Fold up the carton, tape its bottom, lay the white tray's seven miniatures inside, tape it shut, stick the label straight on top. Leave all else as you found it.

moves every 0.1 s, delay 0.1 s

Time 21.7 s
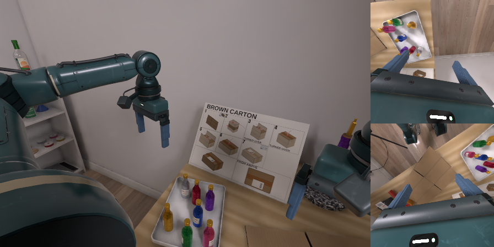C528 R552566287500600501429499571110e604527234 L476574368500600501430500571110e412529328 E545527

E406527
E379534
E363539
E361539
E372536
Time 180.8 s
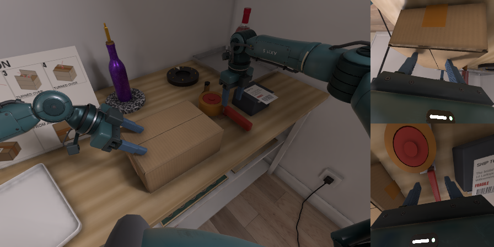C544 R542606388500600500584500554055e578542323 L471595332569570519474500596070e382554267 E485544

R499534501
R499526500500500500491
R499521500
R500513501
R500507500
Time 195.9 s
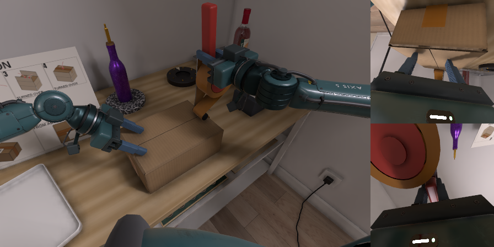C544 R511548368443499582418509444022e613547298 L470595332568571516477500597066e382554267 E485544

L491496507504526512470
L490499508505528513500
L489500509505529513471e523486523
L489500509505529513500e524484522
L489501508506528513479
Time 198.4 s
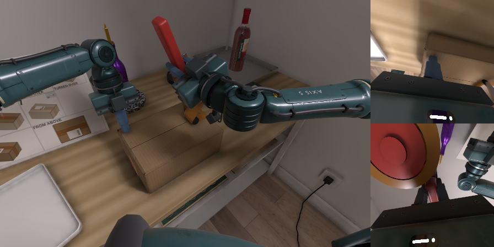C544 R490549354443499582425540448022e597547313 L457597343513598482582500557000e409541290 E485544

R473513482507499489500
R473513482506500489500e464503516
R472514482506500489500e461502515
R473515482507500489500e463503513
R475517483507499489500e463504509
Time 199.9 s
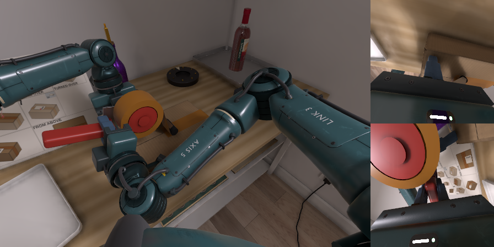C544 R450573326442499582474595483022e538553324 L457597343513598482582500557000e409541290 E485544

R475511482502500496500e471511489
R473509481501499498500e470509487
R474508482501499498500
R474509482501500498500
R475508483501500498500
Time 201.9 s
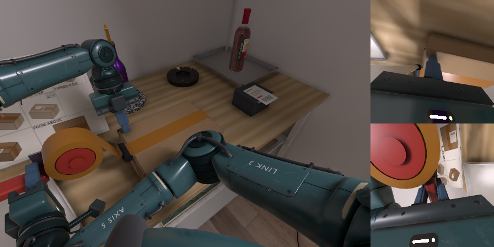C544 R418586303442500581491599494022e510576303 L457597343513597482582499557000e409541290 E485544

R504506504
hold
R503500504
hold
R502501504
R502506504
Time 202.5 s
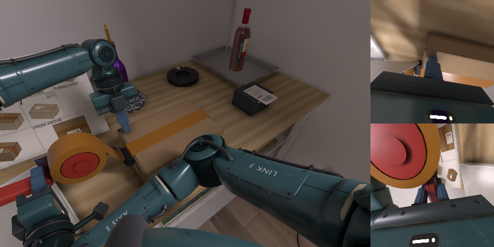C544 R419589303441500581490599493022e511577303 L457597343513598482582499557000e409541290 E485544

R502511503e504509496
R502513503e506515493
R502513503e504512494
R502509503
R501503502
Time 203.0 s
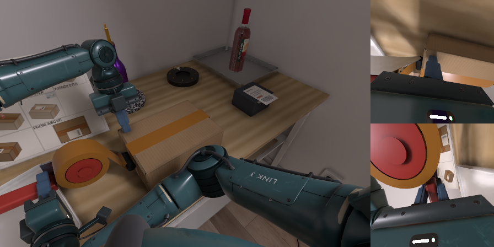C544 R419595303442500581490599493022e513582300 L457597343513598482582499557000e409541290 E485544

R494492497499501501500
R488481492498501503500 L499504499
R489470489502500498500 L495491498
R497463491506500492500e493492501 L490476496
R510464499506500492500e505494509 L489465496
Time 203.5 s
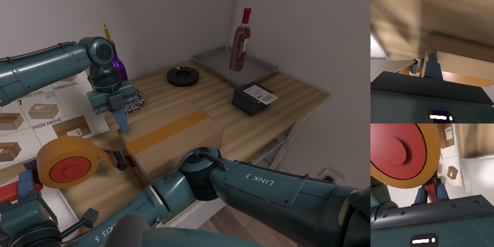C545 R415588300442500582489599492022e509581298 L456596342513597482582500557000e408541289 E485544

R522471510504500495500 L490463496
R533481523501500500500 L490464496
R541486529499500503500 L490466496
R543486531498500504500 L494480497
R544485533497500505500e548493525
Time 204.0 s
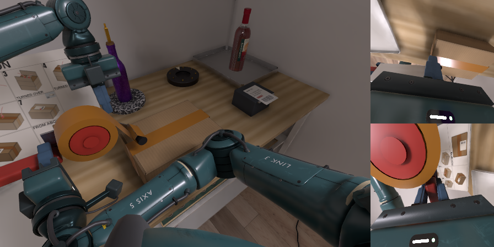C545 R431573309442500581493600495022e521579308 L450575340513598482582500557000e404532287 E485544

R544483534495501507500e551491522 L500500500
R545480534494501509500e554491517
R547477535494501510500e558490513
R547478535493500510500e560488508
R546478535493500510500e560486502
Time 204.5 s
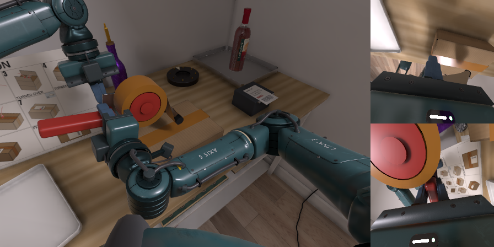C545 R456563327442500581477596484022e550574318 L449575340513597482582500557000e404531286 E485544

R543479532494501509500e556485498
R526487519
R508495506
R499499500501500500500
hold
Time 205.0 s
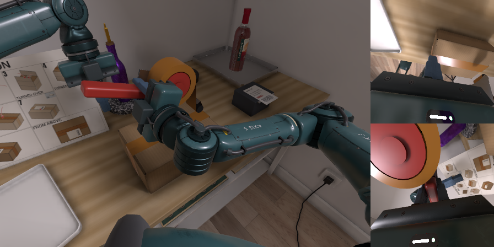C545 R471556338442500582467591476022e572569318 L449575340513597482582500557000e404531286 E485544

R500500500
L500500500
hold
hold
R500499499
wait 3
R513496512510497496500
R527493523519494493500
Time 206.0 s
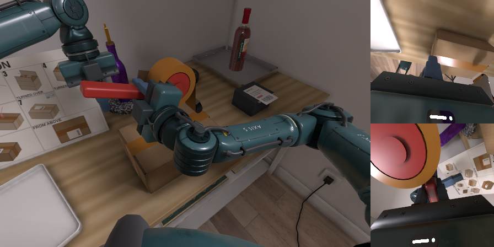C545 R470556338442500581466591476022e572569318 L449575340513597482582500557000e404531286 E485544

R534493528523492489500
R533495527524492486500
R532496527525493482500e547474476
R532497526524493478500 L502500499500498499516
R532499526523493476500 L511499494499486496500e493500496
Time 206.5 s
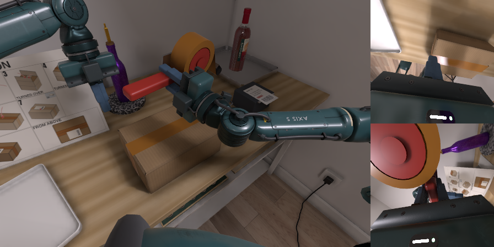C545 R486553352429483568488598513022e600558307 L449575340513597482582500557000e404531286 E485544

R532500527522493474500 L520498489499474493533e486502492
R532502527519494473500 L523497488499469492500e483504490
R533503527517495471500 L524497488498467491525e482504488
R534507527514495470500 L524497488498467491500
R535510529511495469500 L524498488499467491500
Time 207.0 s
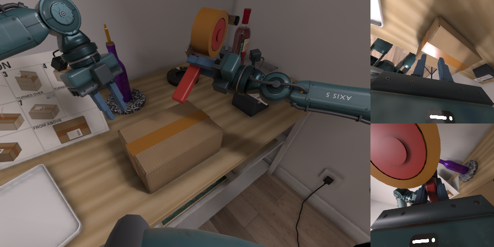C545 R504554366415499553531581550022e614549296 L459574335531594490549493587034e396533282 E485544

R534515527507496470500e500494501 L524498489499468491500
R535517527504496469500 L523499490498468491500
R533524524500496468500 L521502490498468491500e489497489
R531531521497496467500 L520506490499467491500
R527539515492496467500 L516511492499467491500
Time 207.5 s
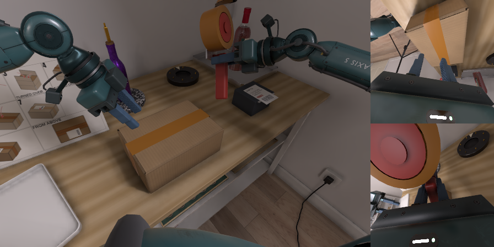C545 R523562381423544547564545562022e613545298 L472573329546588512488493599041e389533275 E485544

R523542510489496467500 L513517495498469491500
R520545506486495466500 L509522496498478493500
R517545504483496466500 L505522497499487496500
R515546501481499467500 L502514498
R514545500481502470500e450498528 L501504499500498500500
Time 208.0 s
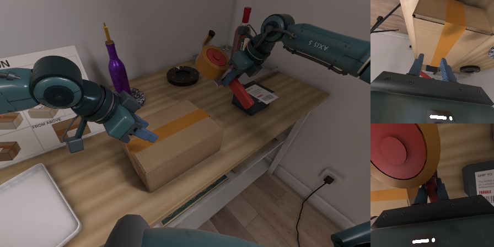C545 R534583387460587527577516562022e597541312 L478581326547582532445500584041e386535273 E485544

R512543500485505479500e457505521
R508542501491506489500e471513511
R505544500496504496500e484519505 L500500500
R501541500e492519502
R499530499e497514500
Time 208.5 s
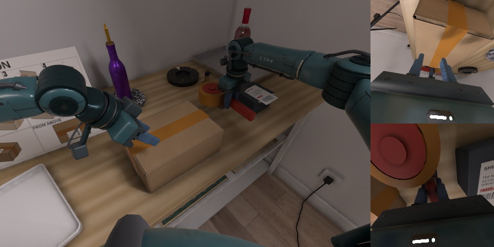C545 R541612388501600500584500555022e577547322 L479584326547582533442500581041e386536273 E485544

R498516499501500501500
R499507500
R500506500
hold
R500500500
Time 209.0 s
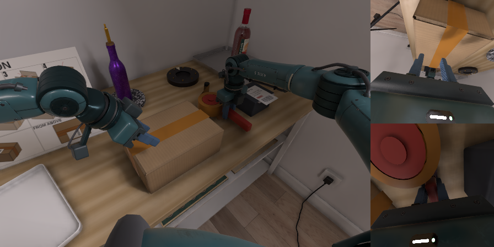C545 R541622388500600500584500554022e575551322 L479585326547582533442500582041e386536273 E485544

hold
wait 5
R500501499499500500526
hold
hold
hold
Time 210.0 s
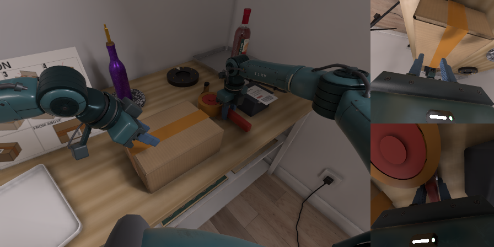C545 R541622388500600500584500554032e575552322 L479584326547582533442500582041e386536273 E485544

hold
hold
R500493501
R500480501
R500470500 L500500499
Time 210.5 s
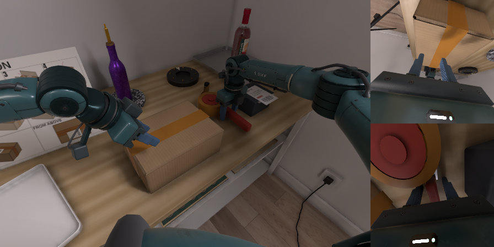C545 R541621388500600499584500555048e575551322 L479584326547582533442500582041e386536273 E485544

R500469500
R504471498500501507492 L500500500
R512472494501503520500
R518472491502505531500
R517470492503508536500
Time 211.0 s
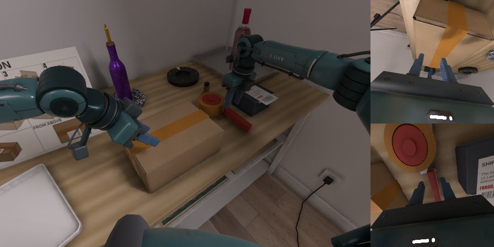C545 R543605386486599501584511553040e586545319 L479585326547582533442500582041e387536273 E485544

R516467494504511537500
R517465494505513536500
R520465494506514534500
R522467494506515531500
R526470495505516528500
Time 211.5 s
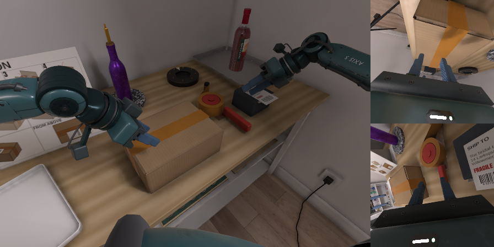C545 R553587383430569518569560541040e611549300 L479584326547582533442500582041e386536273 E485544

R530475494503517525500
R533484493501519522500
R537493493498521520500
R537504494495522518500
R534516497492522516500
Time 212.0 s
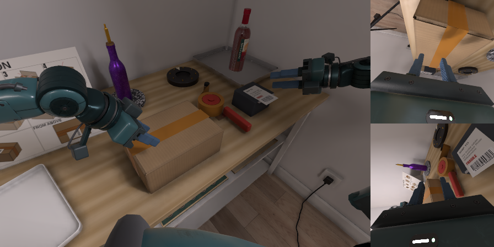C545 R571576379418532548547585523040e624545279 L479584326547582533442500582041e386536273 E485544

R528525501490522514500
R522532504489521513500
R516536507488520512500
R513538509486520511500
R508530506489516508500
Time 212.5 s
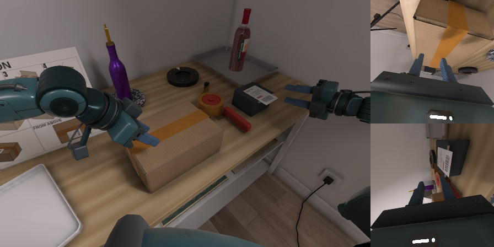C545 R585590380436524573525596490040e627542273 L479584326547582533442500582041e386536273 E485544

R504514503
R501503501499502501500
hold
hold
R494509510500499500497
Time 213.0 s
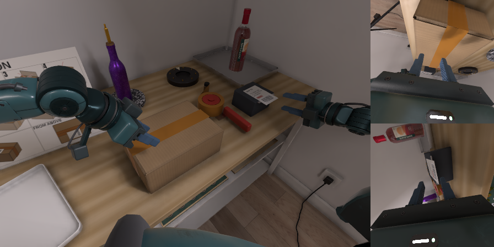C545 R588598382445527579515596478040e626544274 L479584326547582533442500582041e386536273 E485544

R488517520
R487514521500500500495
R491506515500500499493
R492503512
R492503512
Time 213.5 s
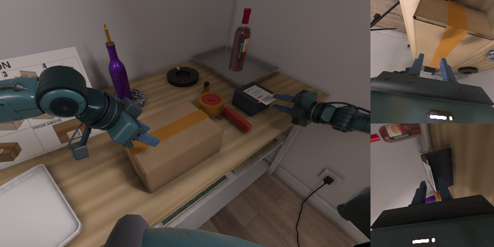C545 R583603390445527579516596478030e623552281 L479584326547582533442500582041e386536273 E485544

R495501507
R499499502500501500500
R500500500
R500501500500500500470
Re500497502
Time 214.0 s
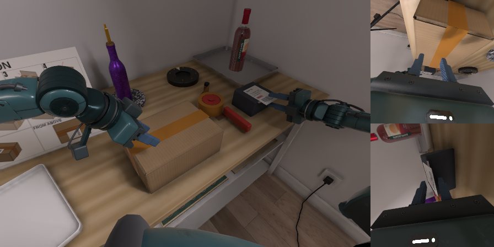C545 R581604393445528579516596478030e621554284 L479584326547582533442500582041e386536273 E485544

hold
hold
hold
hold
hold
